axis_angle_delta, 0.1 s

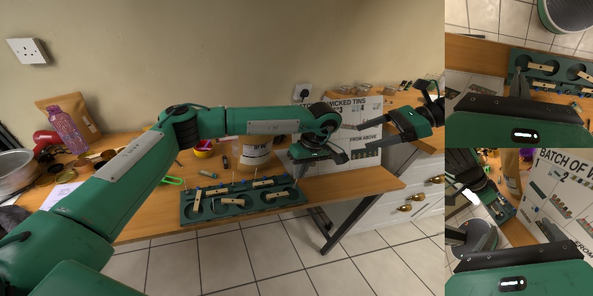R 697 -265 233, 3 77 -64, 100 -4 0, 100. L 598 -100 108, 0 0 -100, -49 87 0, 1. Base. Head 18 38. Camera 138 24 533, 75 24 -62, 31 -95 0

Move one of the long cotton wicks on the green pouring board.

right position: 0.0 0.0 0.0
left position: -0.3 1.0 4.5; rotation: 0.01 0.04 1.00 1.5; gripper: 0.0
base: 0.0 0.0 0.0
head: -0.1 0.0
